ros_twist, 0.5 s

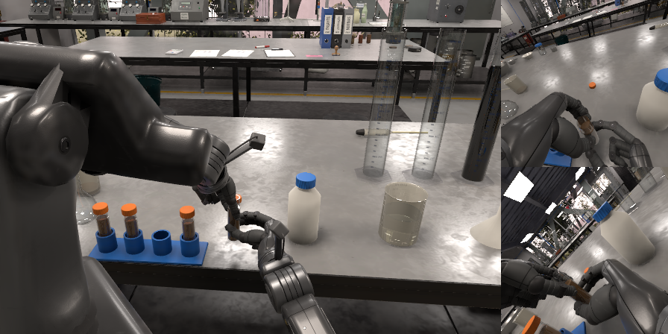R 443 343 78, -25 97 -9, 97 25 0, 23, tips 15 27 124, 23 65 125, 6 65 125, -10 41 57, -22 41 52. L 440 351 114, 32 -12 -94, -34 -94 0, 26, tips 15 -25 125, 24 -65 125, 7 -66 125, -10 -43 56, -22 -42 51. Camera 8 -229 568, 57 69 -44, 77 -64 0

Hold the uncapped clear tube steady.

right_twist: {linear: {x: 0.000, y: 0.000, z: 0.000}, angular: {x: 0.00, y: 0.00, z: 0.00}}
right_gripper: {position: 0.008}
right_thumb: {thumb_x: 0.000, thumb_y: 0.000, thumb_z: 0.000}
right_index: {index_x: 0.000, index_y: 0.000, index_z: 0.000}
right_middle: {middle_x: 0.000, middle_y: 0.000, middle_z: 0.000}
right_ring: {ring_x: 0.001, ring_y: 0.003, ring_z: -0.001}
right_little: {little_x: -0.001, little_y: 0.003, little_z: -0.002}
left_twist: {linear: {x: 0.000, y: 0.000, z: 0.000}, angular: {x: 0.00, y: 0.00, z: 0.00}}
left_gripper: {position: 0.040}
left_thumb: {thumb_x: 0.000, thumb_y: 0.010, thumb_z: 0.000}
left_index: {index_x: 0.000, index_y: -0.014, index_z: 0.000}
left_middle: {middle_x: 0.000, middle_y: -0.015, middle_z: 0.000}
left_ring: {ring_x: 0.001, ring_y: 0.005, ring_z: 0.013}
left_little: {little_x: 0.000, little_y: 0.004, little_z: 0.014}
